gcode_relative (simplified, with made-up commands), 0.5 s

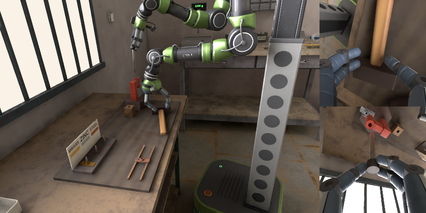R 549 198 1125, 23 32 -92, -79 61 2, 13, tips 0 -17 145, 12 14 147, -12 13 145. L 349 299 870, -26 -17 -95, 80 52 -31, 42, tips 0 30 145, 12 -29 147, -12 -29 147. Base. Camera -143 1094 1300, 48 -77 -42, -86 -51 -6

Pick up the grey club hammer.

T1 G91 G1 X-0.1 Y-0.1 Z-18.4 A-2.8 B1.0 C-0.6 S0.0
T2 G91 G1 X-0.2 Y0.3 Z-12.7 A1.7 B-2.8 C-0.1 S41.4
